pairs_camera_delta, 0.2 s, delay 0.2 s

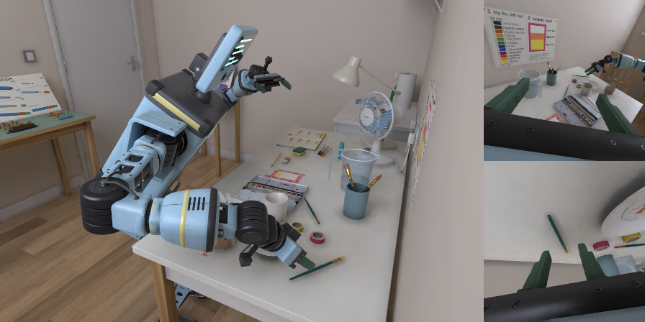R 150 241 766, 62 54 57, -45 -35 82, 45. L 145 -307 1307, 33 53 -78, -94 19 -27, 110. Base. Camera 573, -1 -92 -39

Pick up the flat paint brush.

R: position x=+27 y=+5 z=+12 rotation rx=-0.1 ry=-0.1 rz=+0.0 grip=-23 | base forward=+0 left=+0 turn_left=+0.0
